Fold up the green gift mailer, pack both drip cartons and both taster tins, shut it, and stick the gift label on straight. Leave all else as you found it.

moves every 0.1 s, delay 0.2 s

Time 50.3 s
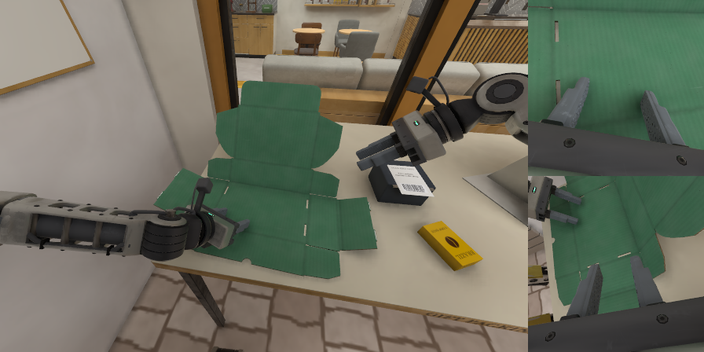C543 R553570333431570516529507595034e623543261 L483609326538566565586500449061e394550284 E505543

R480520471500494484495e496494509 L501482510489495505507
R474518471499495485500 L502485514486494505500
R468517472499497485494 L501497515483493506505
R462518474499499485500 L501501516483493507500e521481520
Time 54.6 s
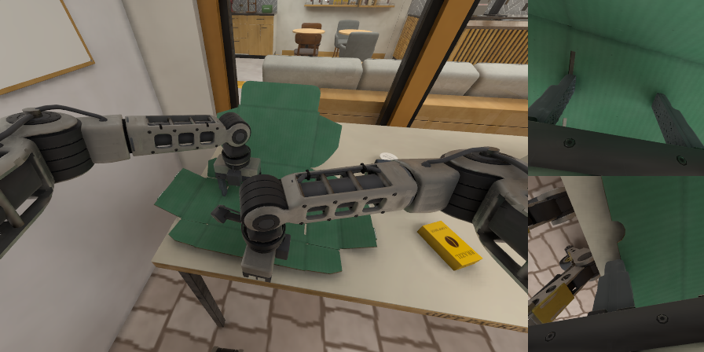C543 R502607294501600503521497598000e573548297 L484611346500600501599500483090e426540306 E505543

R502486516
R502490514503500500500e502490501
R500499500509500499500e496492502
R500509486516501497500
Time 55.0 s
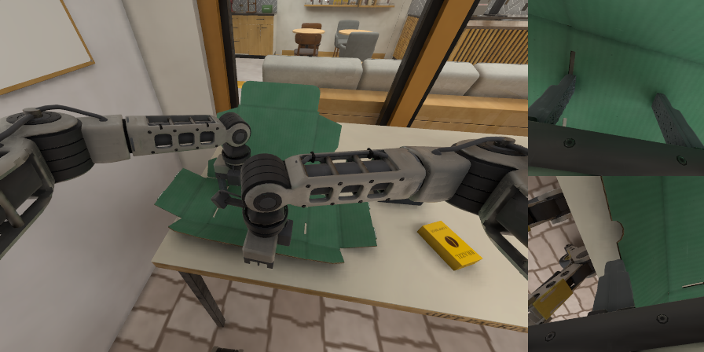C543 R503601297501600503521497598000e574545298 L484611346500600501599500483090e426540306 E505543

R507523480519501496500
R514532482518500496500
R511524490511500498500
hold
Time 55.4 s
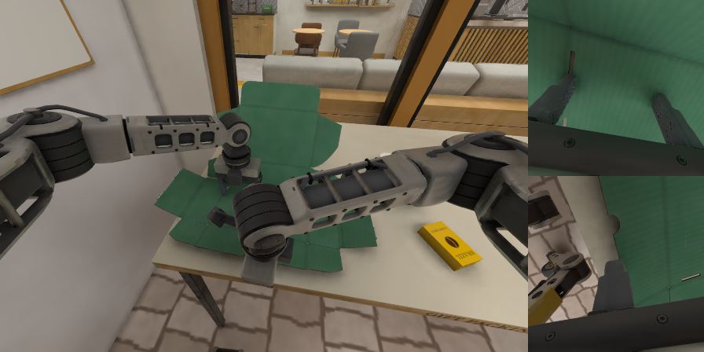C543 R504605293505597522521477595000e571544298 L485611346500600501599500483090e426540306 E505543

hold
R500500501
R501500502
R503501508499499500500
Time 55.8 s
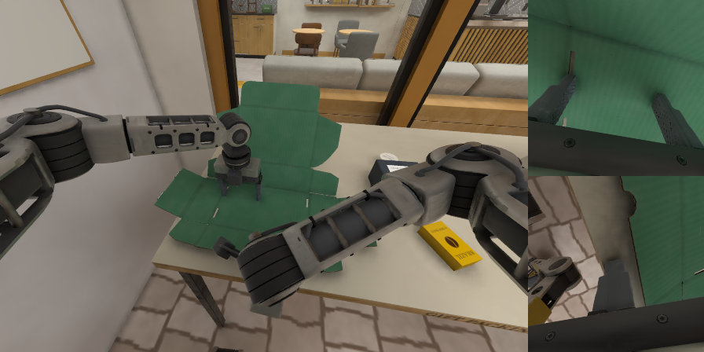C543 R507610290507595532520468592000e570547298 L485611346500600501599500483090e426540306 E505543

R504500514
R504496514500499500500
R502492510
R502490509
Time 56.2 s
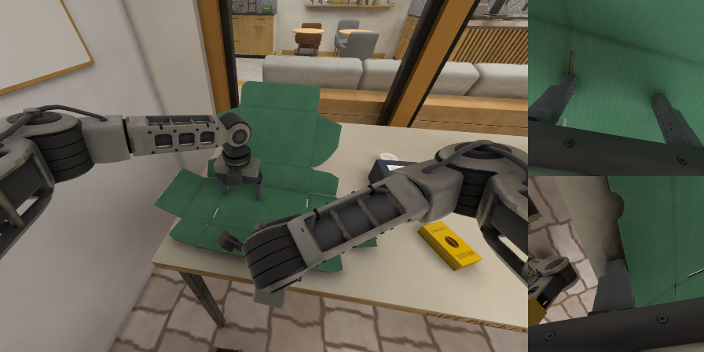C543 R508610293506595531519468593000e572546298 L485611346500600501599500483090e426540306 E505543

R502490511
R503489513
R503489515
R503489517
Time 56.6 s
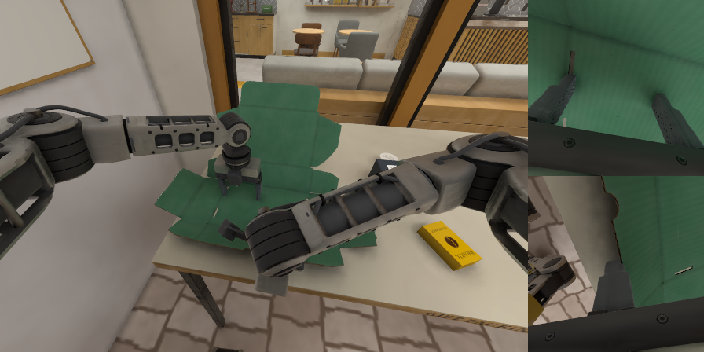C543 R509606296506595531519469593000e574544298 L485611346500600501599500483090e426540306 E505543

R503489520
R503492523499500500500
R504496524498500501500
R504497523496501501500
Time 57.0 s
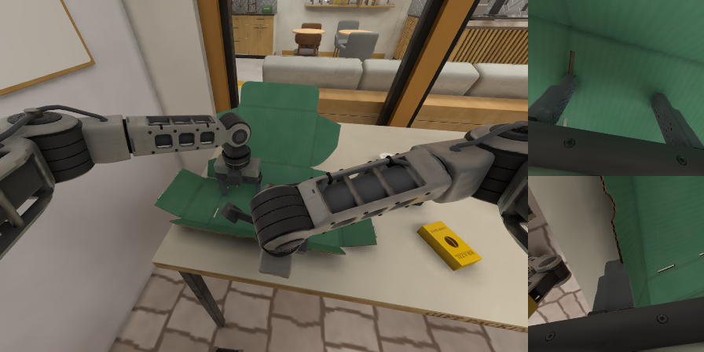C543 R510600301506595530519469593000e576540298 L485611346500600501599500484090e426540307 E505543

R505495522494501501500
R505497524492500502500
R506499526491500502500
R506505526491500502500
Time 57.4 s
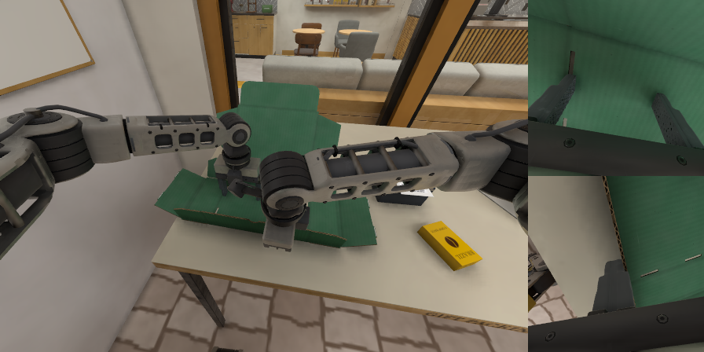C543 R511598309504597523519477595000e580538297 L485611346500600501599500484090e426540306 E505543

R506510526492500501500
R505514523492500501500
R504517519493500501500e498507500
R503518514e498506500
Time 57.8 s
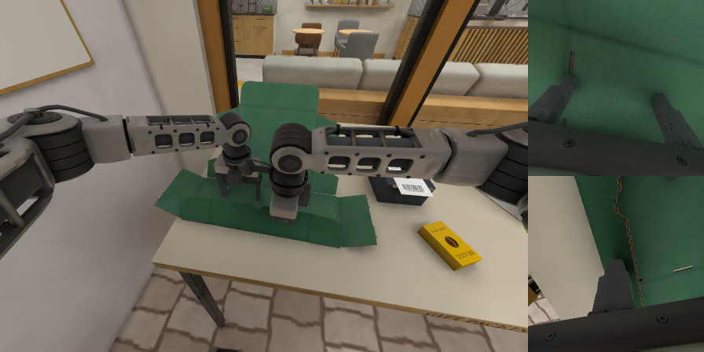C543 R513600319502600510520490598000e582539296 L485611346500600501599500484090e426540306 E505543

R503518511499501500500e498506500
R502516509
R502512506
R501502500
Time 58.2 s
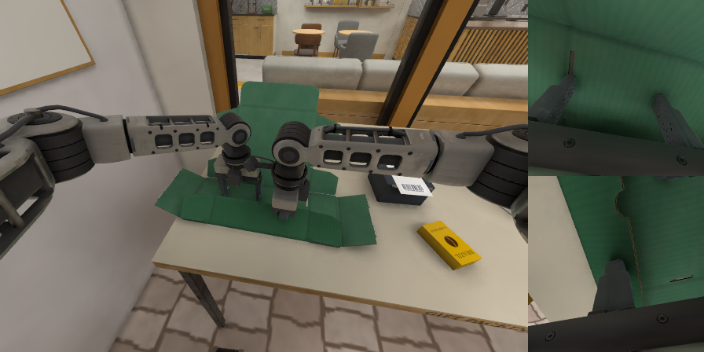C543 R514603323500600504520496598000e581541297 L485611347500600501599500484090e426540307 E505543

R499491493
R497484483
R495483475
R494490469
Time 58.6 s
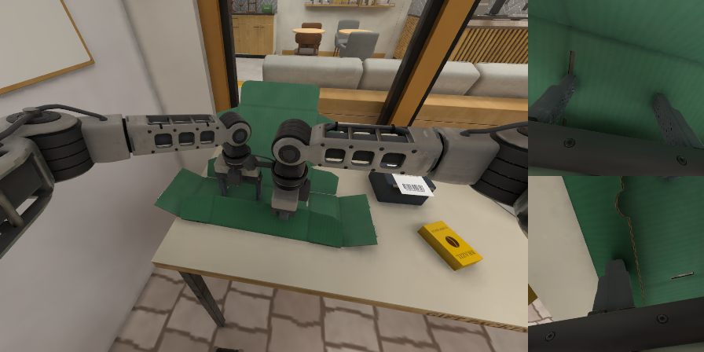C543 R513600320501600504520496598000e581540296 L485610346500600501599500484090e426540306 E505543

R495498469499500501500
R502503474495500505500
R511505482492500511500
R517505486491500513500
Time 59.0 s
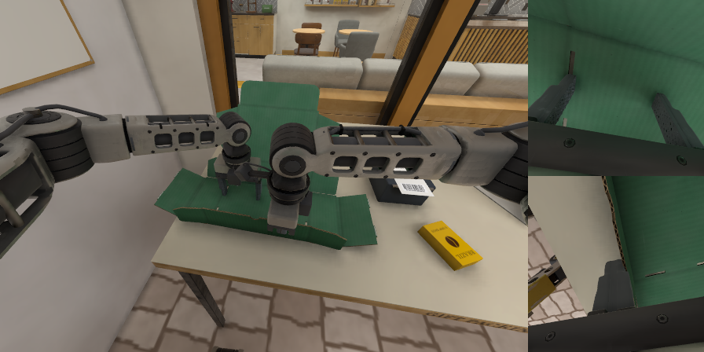C543 R512597307499600504520497598000e583539296 L485610346500600501599500484090e426540306 E505543

R522505487491501511500
R529505488493500508500e537502475
R537504489496500505500e538498471
R544504490498500502500
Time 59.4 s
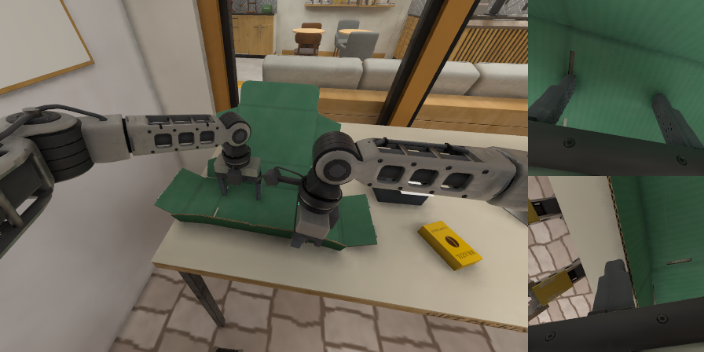C543 R520598301483598491520512597000e597543288 L485610346500600501599500484090e426540306 E505543

R544504491
R528503495
R510501499
hold
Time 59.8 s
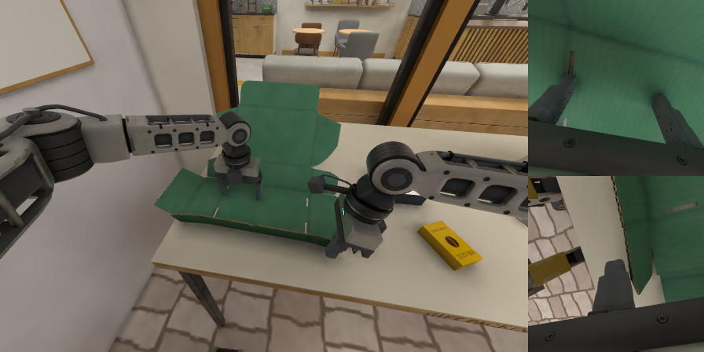C543 R537600296479597489520515597000e613543275 L484610346500600501599500484090e426540306 E505543

hold
R502501513
R504501525
R505501533499499500500
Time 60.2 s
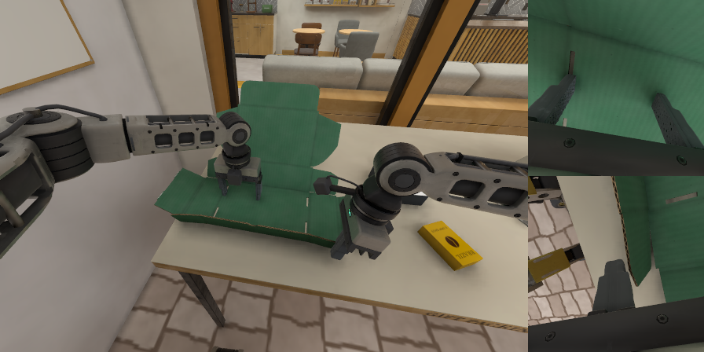C543 R538600296480597489520515597000e615542273 L485610346500600501599500484090e426540306 E505543

R504501536
R498501536
R490500533
R481500528
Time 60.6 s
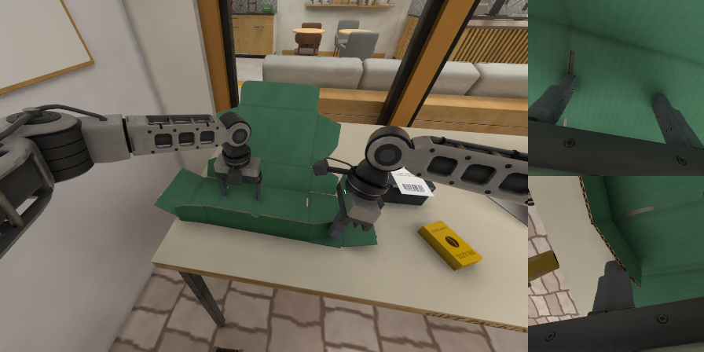C543 R540600310480597488519516597000e612543276 L485610346500600501599500483090e426540306 E505543

R475501523
R471501515e477499518
R470501508e478498516
R480501503
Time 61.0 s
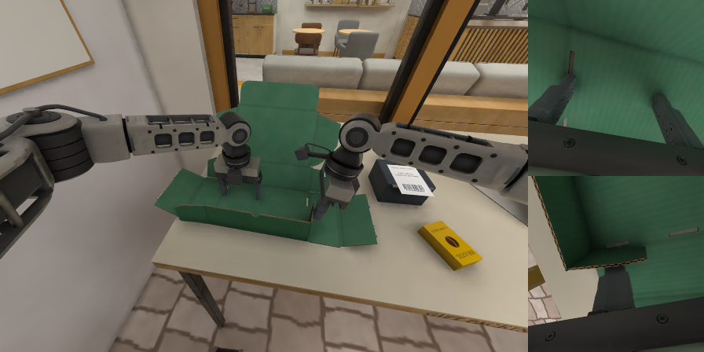C543 R532600321480597488519516597000e602543285 L485610346500600501599500484090e426540306 E505543

R496500503
R517495508
R534491513
R543493510502500501500
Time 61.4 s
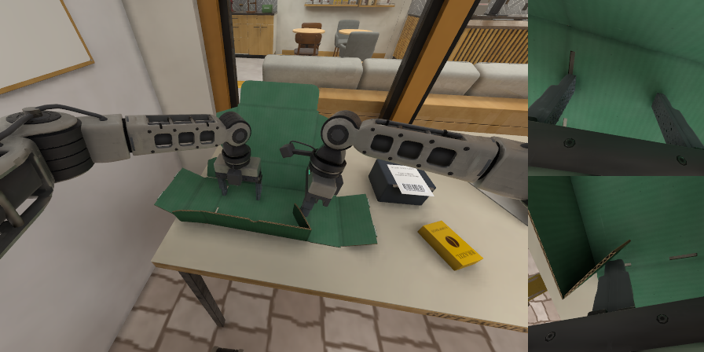C543 R526599322480597488519516597000e596543289 L485610346500600501599500484090e426540306 E505543

R543498505505500503500
R534501509510500505500
R526500517514500506500
R521500522516499507500
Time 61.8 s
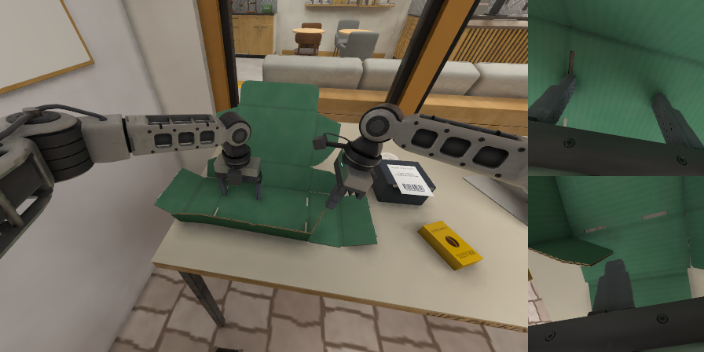C543 R544597326477597494519511598000e607541281 L485610346500600501599500484090e426540306 E505543

R520501523516499508500
R520501523516499509500e516502478
R520500524516499508500
R518502528514500507500
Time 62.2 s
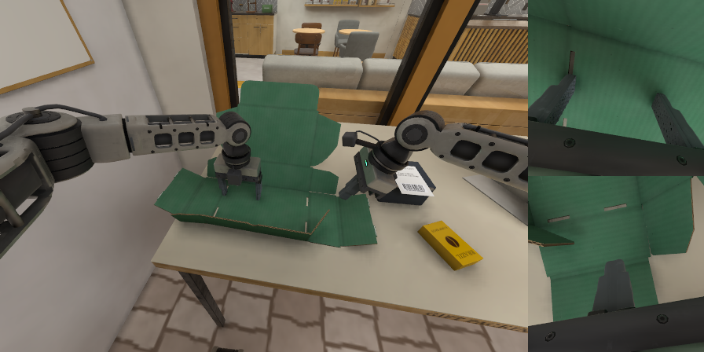C543 R553597334466593516517490598000e616543271 L485610346500600501599500484090e426540306 E505543

R516504534511500505500
R514507543506500503500
R508509547
R490509537501500500500
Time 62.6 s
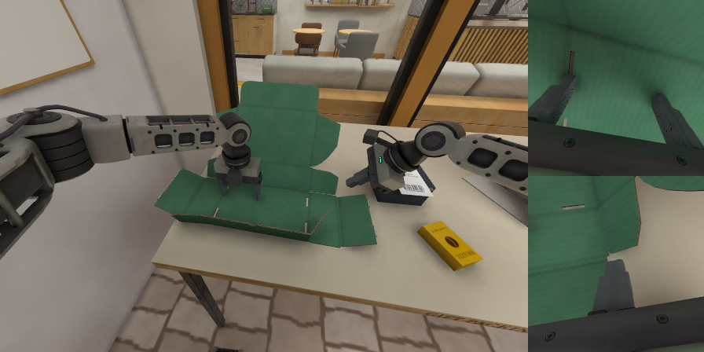C543 R560597348458585532518473595000e619545266 L485611346500600501599500484090e426540306 E505543

R473507521
R474503499e494499507
R484500480e509495492
R492499468e518496481
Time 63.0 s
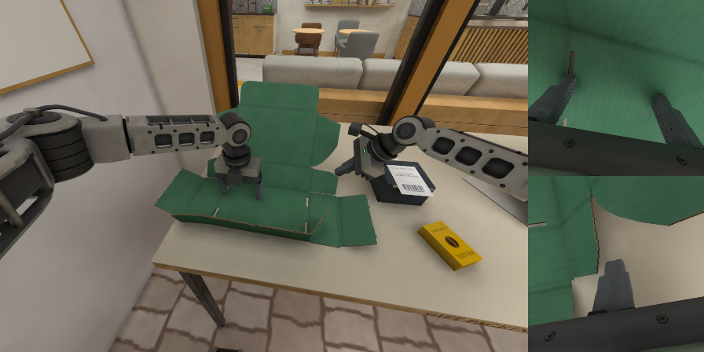C543 R555600360457584533518472594000e610549277 L485611346500600501599500484090e426540306 E505543

R490504462e517498480
R481504466
R471502473
R465501481
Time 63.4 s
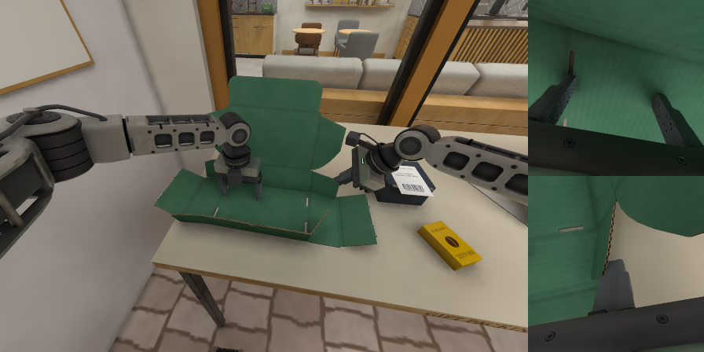C543 R550600347457584534519471594000e615547271 L484611346500600501599500484090e426540306 E505543

R464501488
R464502497
R467501505
R479500507
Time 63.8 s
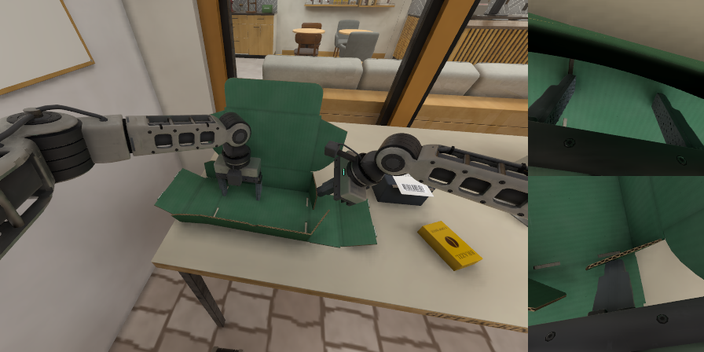C543 R536600339457584534518472594000e614548272 L485611346500600501599500483090e426540306 E505543

R491500500
R494498483499500500500e504497497
R490495468498500499510e506494496
R488492470495501495509
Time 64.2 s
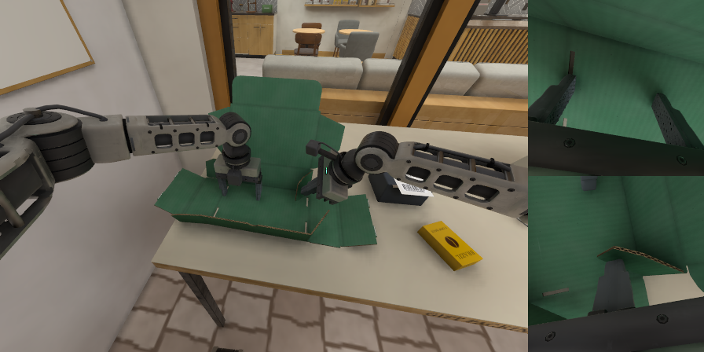C543 R528600339457584533518472594000e609549278 L485611346500600501599500483090e426540306 E505543

R490491481492502491508
R491491490490502488500
R493491493489502487509
R493490493488502486500
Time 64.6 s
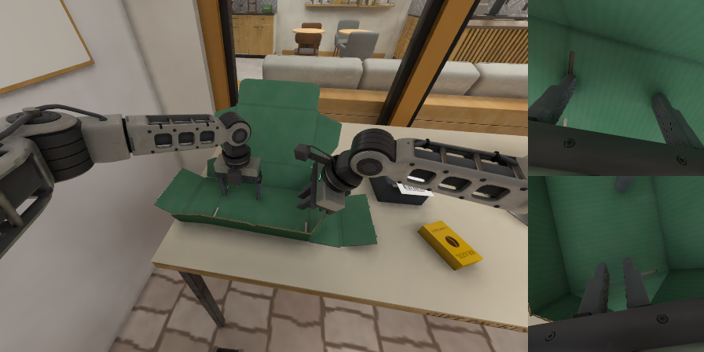C543 R524596328466590527518478596018e608546279 L485610346500600501599500483090e426540306 E505543

R492489493488502486509
R492488494488502486500
R492489492489502487514
R490491484491501490500
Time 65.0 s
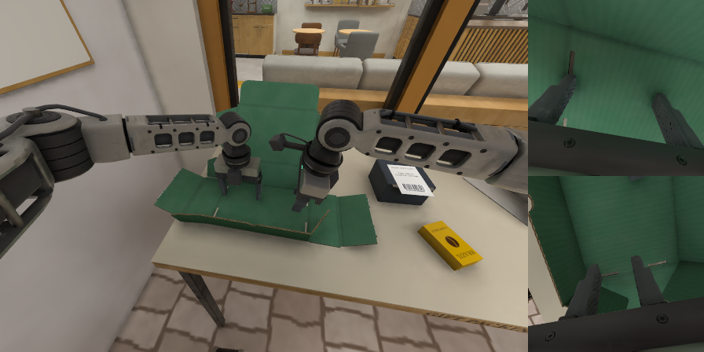C543 R520591324486598512518491598036e596540289 L485610346500600501599500483090e426540306 E505543

R488496476494501493508
R487507473497501496500
R489519476499500499495
R493533486
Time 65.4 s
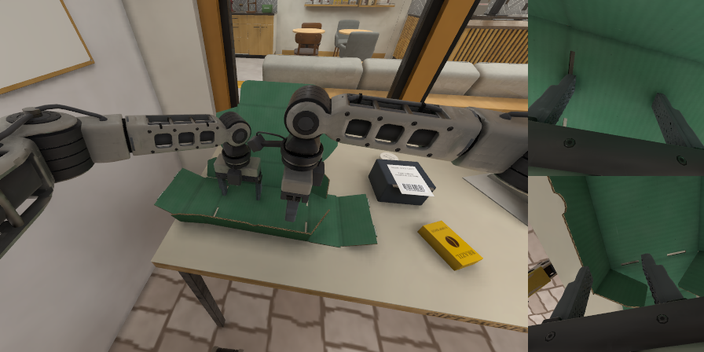C543 R516588316500600501519499598058e586535295 L485610346500600501599500483090e426540306 E505543

R497543496499500500484e497518499
R499544501
R500538503500500500480
R501524504
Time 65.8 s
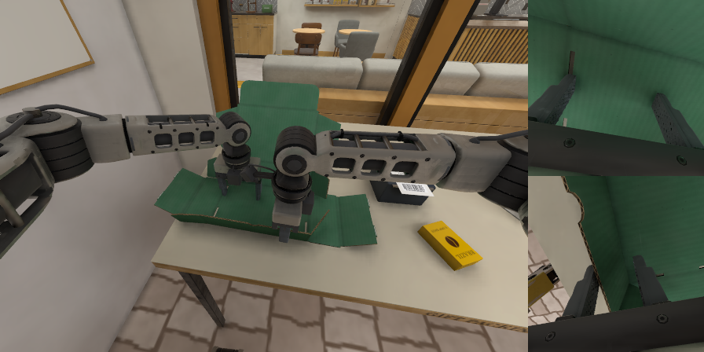C543 R514603311500600500519500598040e584542295 L485611346500600501599500483090e426540306 E505543

R501511505
R501504504
hold
hold
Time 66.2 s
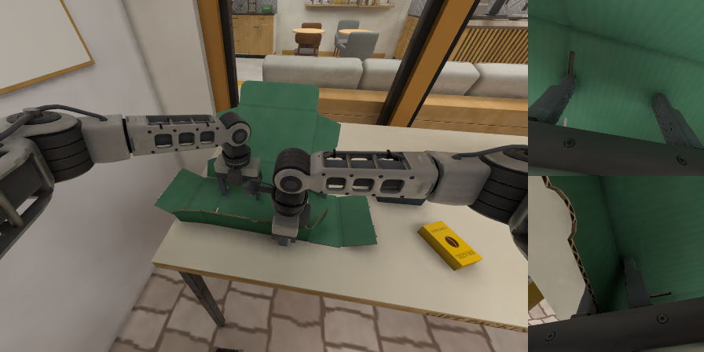C543 R514611312500600500519500598020e583547295 L485611346500600501599500483090e426540306 E505543

R500504503500500500480
L499510497499501500475
R500505502 L499492497e497492500
L499470497499502500460e495482500
L499451500500502500477e492474499
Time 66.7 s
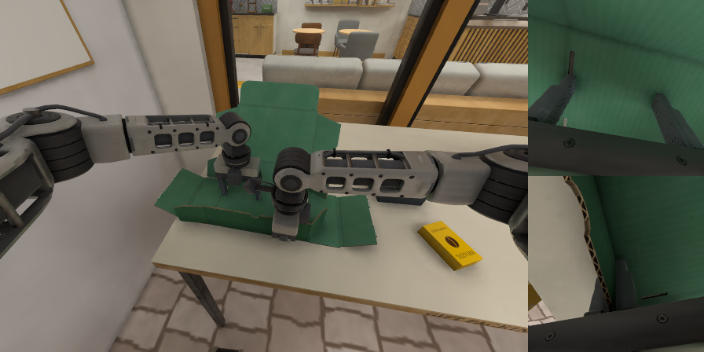C543 R514611312500600501519499598003e583547295 L485610345500600500599500483072e426540306 E505543

L499451498500503500480e494477499
L497461495500507499500e491481497
L494472493500510498496
L491485490499513498500
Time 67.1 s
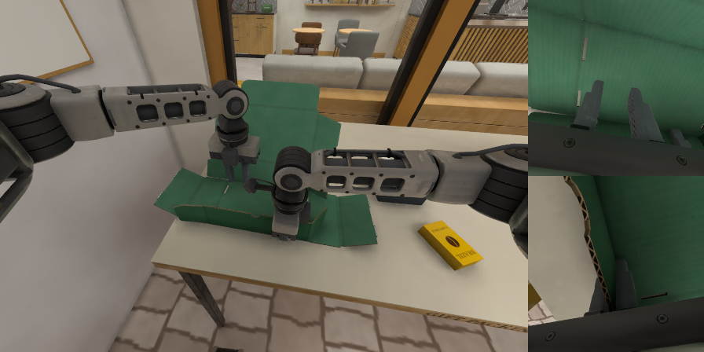C543 R514611312500600501519499598003e583547294 L484592344500600500598500479030e424532306 E505543

L488494489499516498500
L487499488499518497500
L487500487499518497495
L487501487499518497500
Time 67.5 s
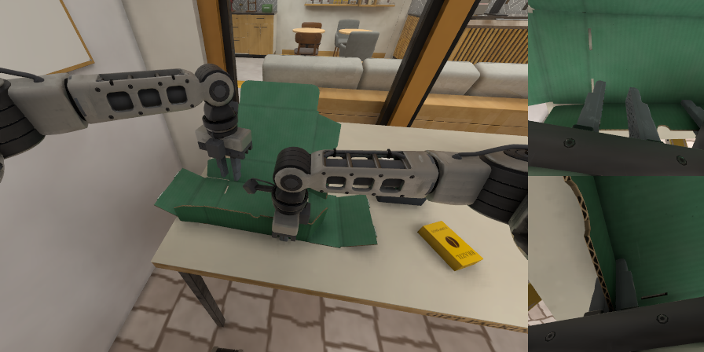C543 R514611312500600501519499598003e583547294 L480586339503600499591497459026e417528303 E505543

L487501487499518497497
L487500486499518497500
L487500486499518497500
L487501486499518497500
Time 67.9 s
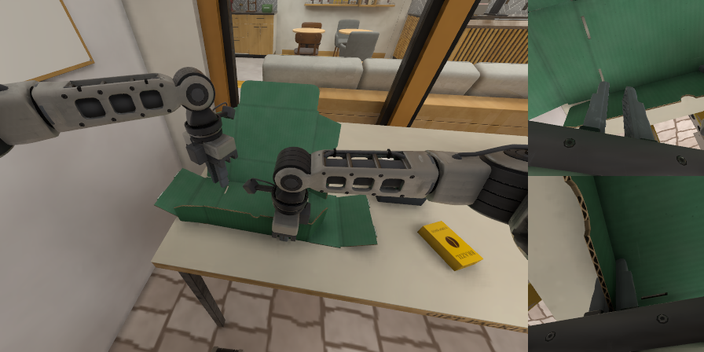C543 R514611312500600501519499598003e583547294 L474586334508600497576492436018e409529299 E505543

L487501487499518497495
L486500487499518497500e486499489
L486500487499519497497e485497488
L487500486500519497500e486499488
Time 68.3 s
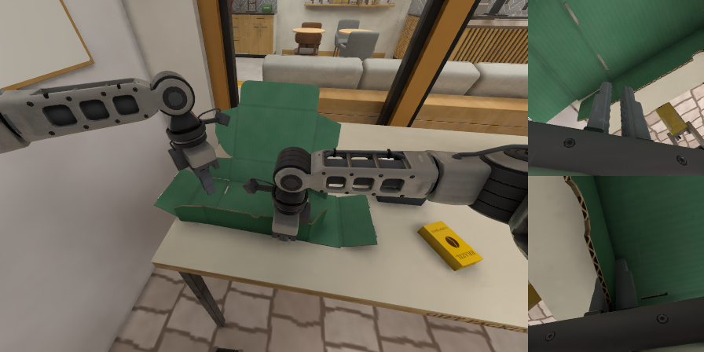C543 R514611312500600501519499598003e583547294 L469586327511599494556488418013e402531294 E505543

L487500486500518497500e485502487
L487500486499518497500
L486500487499518497500
L486500487499518497500
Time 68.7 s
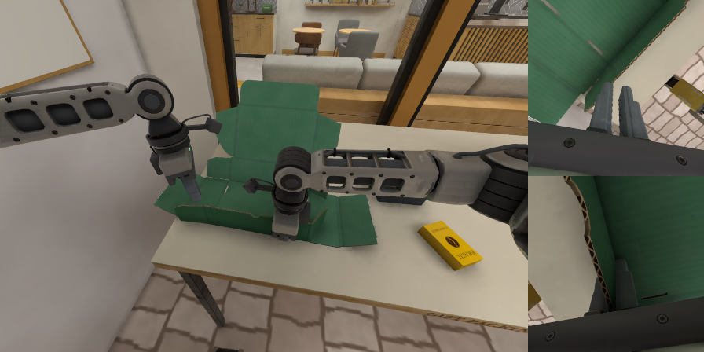C543 R514611312500600501519499598003e583547294 L463585321513599490530487406009e395531289 E505543

L486500487499518497491
L487500486499518497500
L486501486499518497500
L487508490499516498500
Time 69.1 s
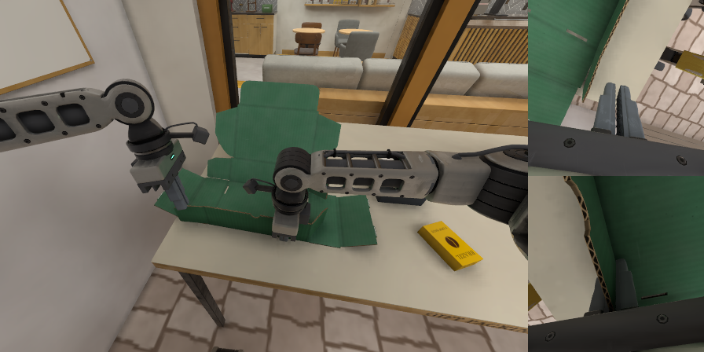C543 R514611312500600501519499598003e583547294 L457585315515598485503485401000e390532283 E505543

L489518495500512498500
L491532501500507499500
L492541506
L496529506
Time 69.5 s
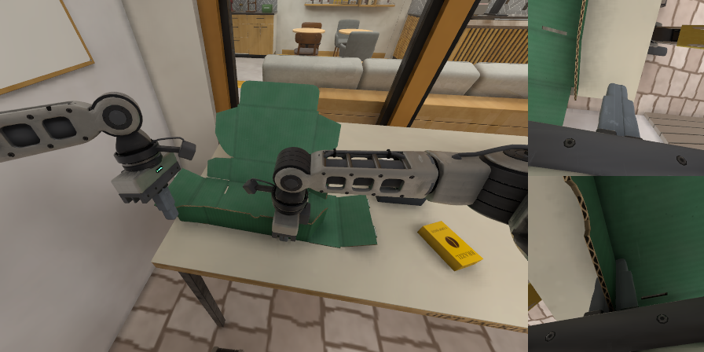C543 R514611312500600501519499598003e583547294 L452590311515597482482485403000e386534279 E505543

L498511503
hold
hold
L503500511
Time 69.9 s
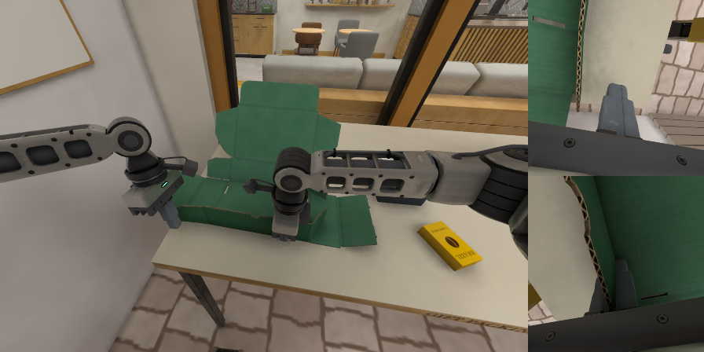C543 R514611312500600501519499598003e583547294 L450600313514597482481484403000e387537279 E505543

L506500522e512499515
L509500530e516497520
L511500534
L519500533
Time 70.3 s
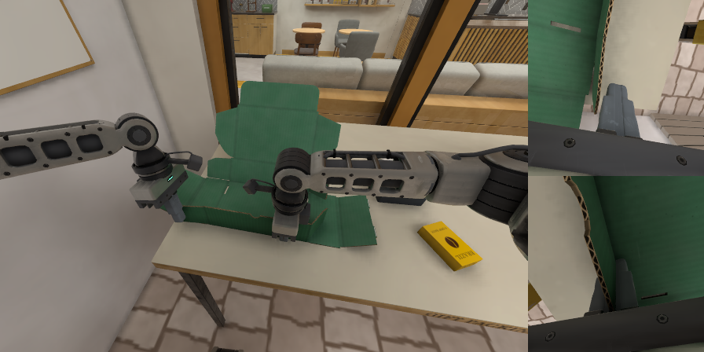C543 R514611312500600501519499598003e583547294 L452600319514597482481484403000e389538281 E505543

L528500528
L536501517
L540501506
L538500491
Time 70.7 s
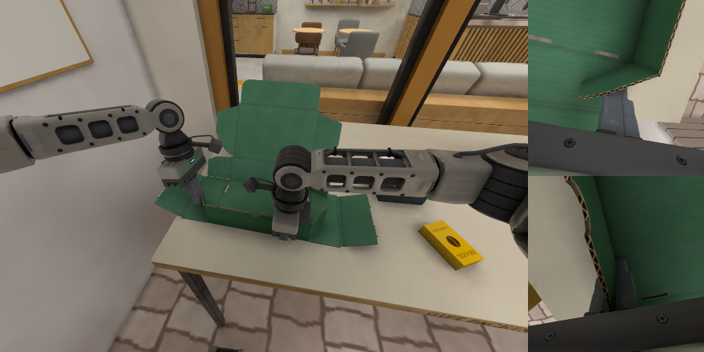C543 R514610313500600501520499598003e583546294 L461599331514597481481484403000e399537292 E505543

L533500482
L520500486
L505500497
L488497516e498494499
